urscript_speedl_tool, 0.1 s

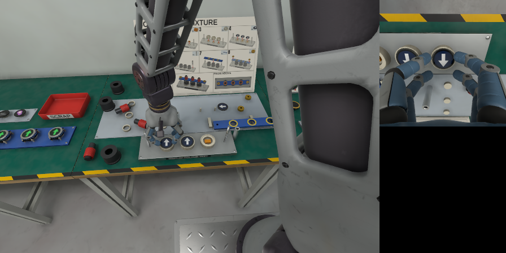R -83 481 344, 0 100 0, -99 0 -11, 37, tips 18 -27 147, 18 27 147, -18 26 147, -18 -27 147. Base. Head -4 51. Camera 546, 0 78 63, 100 0 0

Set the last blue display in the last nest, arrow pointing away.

speedl(in_tool([-0.110, -0.136, -0.067, 0.00, 0.00, 0.44]), a=5)
rq_move(180)
set_thumb([0.000, 0.000, 0.000])
set_index([0.000, 0.000, 0.000])
set_middle([0.000, 0.000, 0.000])
set_ring([0.000, 0.000, 0.000])
set_base([0.000, 0.000, 0.00])
set_head([0.00, 0.00])
